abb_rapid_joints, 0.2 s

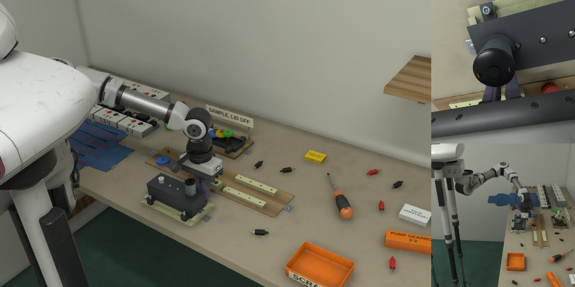R joints -44 103 107 118 86 69 -64, 654 -88 40, -1 -1 -100, 14 99 -1, 8. Torso joints 642. Camera -229 -677 892, 72 44 -55, 49 -87 -6
MoveAbsJ [-44.0,102.6,107.4,118.3,86.0,68.7,-63.7], vmax, fine, tool0;
g_MoveTo 8.4;
Set_torso [642.0];

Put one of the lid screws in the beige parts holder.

g_MoveTo 5.4;
